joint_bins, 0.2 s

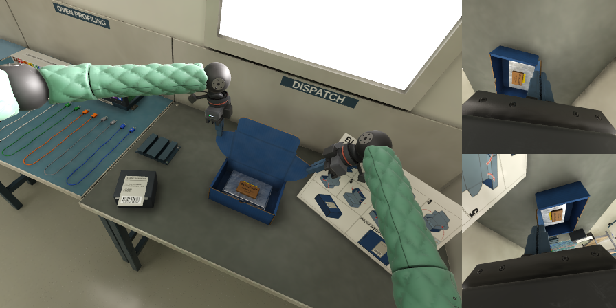R joints 61 33 -60 65 95 -82 -76, 948 -218 185, -10 53 -84, -99 -16 2, 2. L joints 64 31 -69 83 73 -85 -32, 891 117 193, 2 -17 -98, 98 19 -2, 2. Torso joints 899. Base. Camera 321 -195 808, 61 27 -74, 53 -84 13

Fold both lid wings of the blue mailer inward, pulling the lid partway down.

127 128 128 129 128 129 129 0 128 128 128 128 128 128 130 1 128 128 128 128
